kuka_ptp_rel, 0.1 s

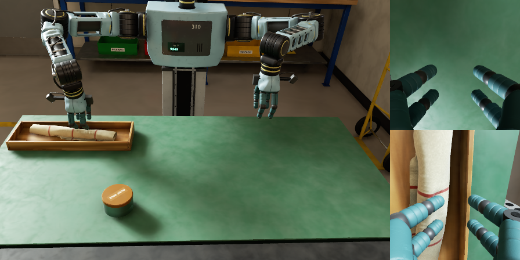R joints 112 65 -121 95 104 -92 -154, 425 -366 51, -26 -1 -97, -97 -1 26, 28, tips 18 -21 130, 19 24 131, -19 25 131, -19 -24 131. L joints 112 54 -104 99 -77 92 44, 482 250 142, 0 0 -100, 100 -1 0, 44, tips 18 30 131, 19 -30 131, -19 -30 131, -19 31 131. Torso joints 656. Base. Camera 1448 -41 706, -83 6 -56, 4 100 4

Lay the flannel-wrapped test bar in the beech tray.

R: PTP_REL {A1 -0.28, A2 -0.48, A3 0.13, A4 -0.63, A5 0.13, A6 0.08, A7 -0.18}
R: GRIP(37.7)
R: SET_thumb({thumb_x 0.0, thumb_y -1.6, thumb_z 0.0})
L: GRIP(44.1)
